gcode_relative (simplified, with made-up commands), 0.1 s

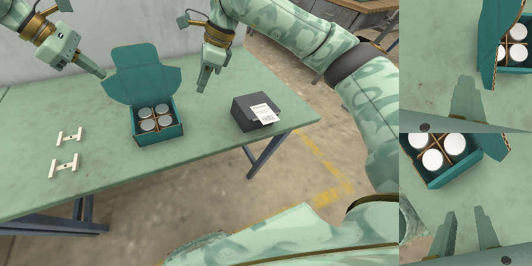R 536 -155 151, 6 29 -96, 93 -36 -5, 25. L 656 111 174, -1 -50 -87, -98 16 -8, 0. Base. Head -20 54. Camera 189 -25 422, 55 -20 -81, -34 -94 0

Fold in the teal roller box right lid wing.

T1 G91 G1 X17.0 Y1.5 Z7.3 A2.5 B-1.3 C4.1 S25.5
